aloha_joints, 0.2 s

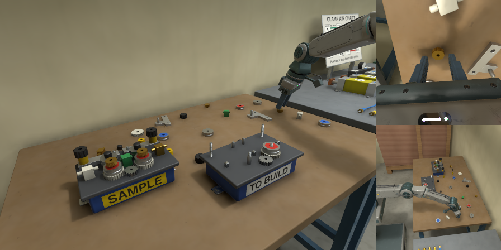R joints 9 75 -7 37 17 54 -34, 826 -122 36, 28 8 -96, -27 96 0, 38. Torso joints 533. Base. Camera 269 639 359, 80 -43 -42, -49 -87 -5
[0.160, 1.312, -0.120, 0.642, 0.301, 0.936, -0.595, 0.35, 0.533, 0.000, 0.000, 0.000]

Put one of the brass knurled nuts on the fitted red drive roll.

[0.161, 1.336, -0.118, 0.630, 0.302, 0.924, -0.596, 0.35, 0.533, 0.000, 0.000, 0.000]
